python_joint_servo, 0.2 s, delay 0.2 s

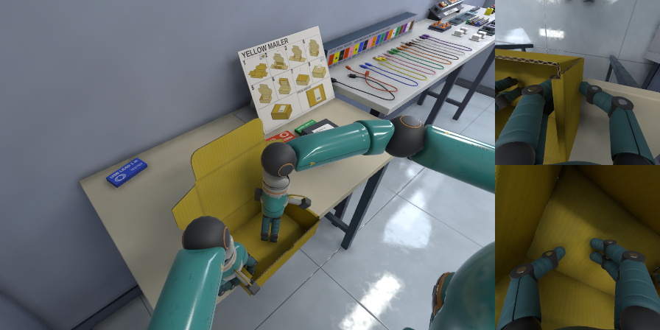R joints 125 15 -76 63 -87 90 123, 510 145 820, 0 0 -100, -67 74 0, 36, tips 0 -27 145, 12 26 147, -12 26 147. L joints 116 102 -89 120 -69 66 135, 446 294 825, 3 -27 -96, -11 96 -27, 3, tips 0 10 143, 12 -11 146, -12 -11 146. Torso joints 333. Base. Camera 201 453 1444, 58 -44 -68, -60 -80 0
right.servo_j([2.184, 0.254, -1.323, 1.097, -1.527, 1.578, 2.147])
right.gripper.move(0.036)
right.move_thumb(0.000, -0.027, 0.145)
right.move_index(0.012, 0.026, 0.147)
right.move_middle(-0.012, 0.026, 0.147)
left.servo_j([2.031, 1.781, -1.559, 2.089, -1.210, 1.157, 2.364])
left.gripper.move(0.003)
left.move_thumb(0.000, 0.010, 0.143)
left.move_index(0.012, -0.011, 0.146)
left.move_middle(-0.012, -0.011, 0.146)
torso.move(0.333)
base.move(0.000, 0.000, 0.000)

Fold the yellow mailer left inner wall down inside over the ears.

right.servo_j([2.223, 0.286, -1.279, 1.114, -1.488, 1.605, 2.187])
right.gripper.move(0.025)
right.move_thumb(0.000, -0.021, 0.145)
right.move_index(0.012, 0.021, 0.147)
right.move_middle(-0.012, 0.021, 0.147)
left.servo_j([2.026, 1.782, -1.559, 2.089, -1.211, 1.153, 2.361])
left.gripper.move(0.000)
left.move_thumb(0.000, -0.008, 0.133)
left.move_index(0.012, 0.007, 0.136)
left.move_middle(-0.012, 0.006, 0.138)
